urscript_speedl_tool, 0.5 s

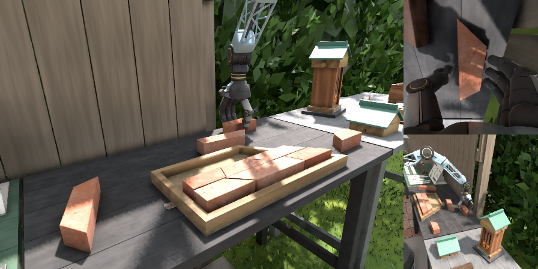R 142 313 1075, -2 100 2, -58 -3 82, 73, tips 0 -52 176, 30 44 178, 0 44 178, -30 44 178. Base. Camera 363, -1 33 95, 100 4 0

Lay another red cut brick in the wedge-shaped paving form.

speedl(in_tool([-0.001, 0.001, -0.003, 0.07, -0.01, 0.00]), a=5)
rq_move(161)
set_thumb([0.000, 0.013, 0.000])
set_index([0.000, -0.014, 0.000])
set_middle([0.000, -0.014, 0.000])
set_ring([0.000, -0.014, 0.000])
set_base([0.000, 0.000, 0.000])
